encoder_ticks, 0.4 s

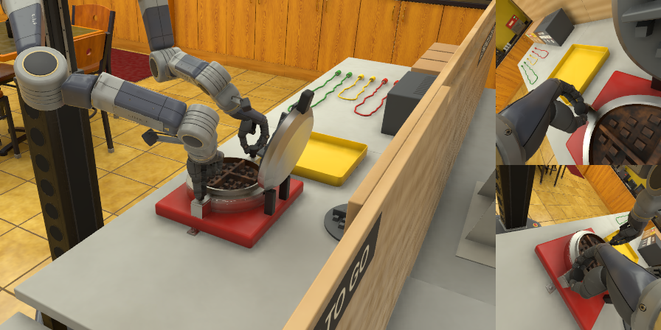R joints 27 58 -83 46 98 -80 -106, 494 -133 904, 0 -1 -100, -47 88 -1, 23, tips 15 28 124, 24 64 125, 6 67 126, -10 43 56, -22 42 51. L joints -19 23 -12 72 -32 -96 91, 496 123 906, 0 0 -100, -44 -90 0, 23, tips 16 -29 124, 24 -68 126, 5 -66 125, -10 -43 56, -22 -41 51. Torso joints 734. Base. Camera 1047 -929 1484, -42 78 -47, 87 48 3
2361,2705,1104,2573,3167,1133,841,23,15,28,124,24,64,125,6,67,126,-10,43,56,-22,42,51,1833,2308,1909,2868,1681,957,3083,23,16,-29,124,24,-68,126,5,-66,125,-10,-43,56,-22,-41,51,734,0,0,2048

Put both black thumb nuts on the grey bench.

2196,2760,1106,2385,3163,982,546,8,15,50,116,22,54,122,5,54,121,-11,43,56,-21,41,51,1782,2436,1985,2690,1704,819,3353,8,18,-52,116,22,-54,122,6,-57,122,-11,-42,57,-21,-41,52,734,0,0,2048
